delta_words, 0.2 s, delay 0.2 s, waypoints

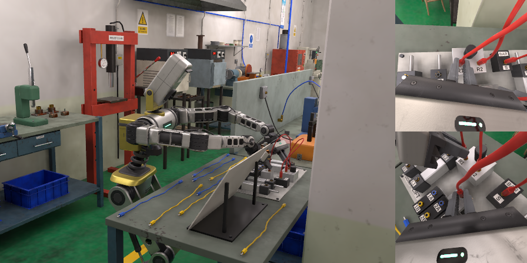R 381 597 1888, 62 69 38, 52 -1 -85, 13. L 491 591 1931, 50 73 -47, -69 0 -72, 12. Base. Camera 672, 1 22 98, 100 -4 0

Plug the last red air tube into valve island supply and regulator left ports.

R down 17 tipnear 1 tipleft 1 close 13 L down 17 tipaway 1 tipleft 1 close 12 B500500500
